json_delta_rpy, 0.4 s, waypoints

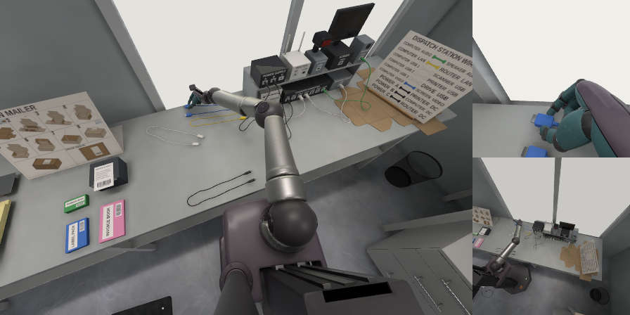R 780 334 34, -6 68 -73, 100 8 0, 7, tips 16 32 124, 15 63 125, 7 45 63, -10 43 56, -22 42 51. Base. Head -6 61. Camera 10 147 753, 48 -6 -87, -11 -99 0

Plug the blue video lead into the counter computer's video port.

{"arm": {"position": {"x": -0.3, "y": 0.4, "z": 129.9}, "rotation": {"roll": 6.7, "pitch": 0.4, "yaw": -6.2}, "grip": 0.00, "thumb": {"thumb_x": 1.1, "thumb_y": 9.7, "thumb_z": -2.8}, "index": {"index_x": 1.5, "index_y": -10.3, "index_z": -3.0}, "middle": {"middle_x": -0.1, "middle_y": 0.0, "middle_z": 0.4}, "ring": {"ring_x": -0.4, "ring_y": 0.0, "ring_z": 0.0}, "little": {"little_x": 0.4, "little_y": 0.0, "little_z": -0.1}}, "base": {"forward": -0.1, "left": -0.2, "turn_left": 0.0}}
